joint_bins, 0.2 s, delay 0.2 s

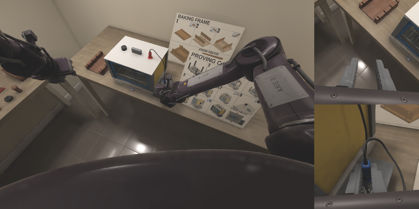R joints 85 18 -137 88 -10 -61 -35, 622 -101 74, 88 -5 -47, -5 -100 0, 14. L joints 120 71 -113 124 -73 -20 -30, 515 313 304, 56 11 -82, 20 -98 0, 30. Torso joints 894. Base. Head -6 60. Camera 122 -5 688, 49 -5 -87, -10 -100 0

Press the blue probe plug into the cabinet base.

128 128 128 128 128 128 128 0 128 128 128 128 128 128 128 69 128 128 128 128 128 128
